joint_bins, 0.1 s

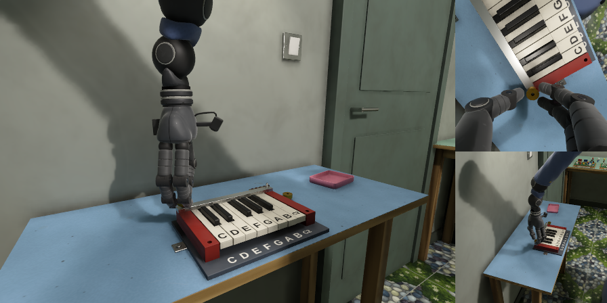R joints 125 15 131 111 32 17 83, 544 -697 870, -1 0 -100, 42 91 0, 26, tips 0 -25 176, 15 23 178, -15 24 178. Torso joints 665. Base. Camera 608 -241 1047, -33 -92 -20, -94 34 -1

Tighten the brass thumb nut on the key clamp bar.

124 126 124 127 136 127 92 43 128 128 128 128 128 128 128 128 128 128 128 128 128
